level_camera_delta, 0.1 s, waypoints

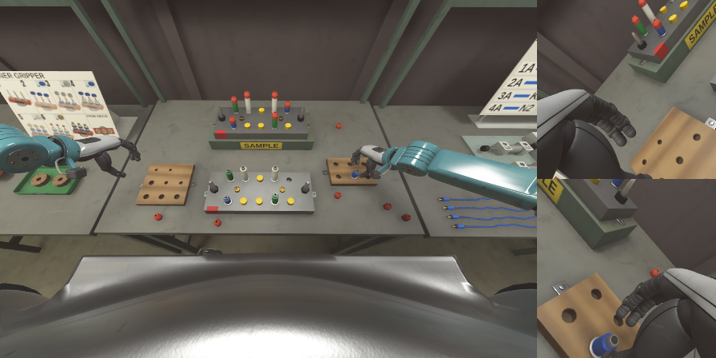R 335 552 365, 0 100 0, -17 0 98, 40, tips 15 19 124, 24 74 125, 7 75 125. L -421 443 304, 0 100 0, -23 0 -97, 45, tips 15 -16 124, 24 -77 125, 7 -77 125. Base. Head 0 60. Camera 635, 0 87 50, 100 0 0

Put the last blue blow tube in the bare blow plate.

R503510501500500500501t500500500i500500500m500500500 L500500500500500500499t501500500i500500500m500500500 B500500500 E502500
